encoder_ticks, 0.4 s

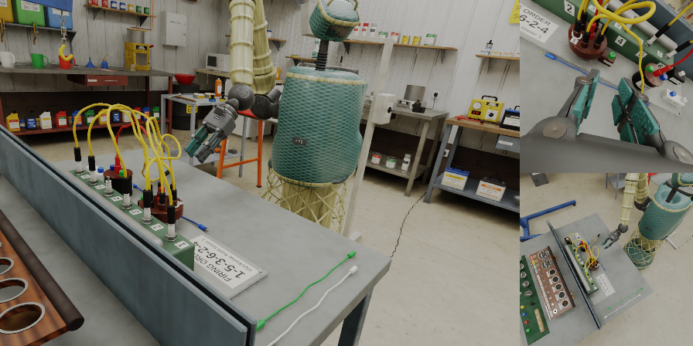R joints 158 6 17 133 -116 -36 123, 675 -179 166, 68 -24 -69, -17 -97 17, 31. Torso joints 531. Base. Camera 1486 366 467, -87 -36 -34, -41 91 11
3851,2112,2242,3567,725,1639,3452,31,531,0,0,2048

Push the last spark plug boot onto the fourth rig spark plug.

3863,2157,2228,3504,1143,1673,2991,34,531,0,0,2048
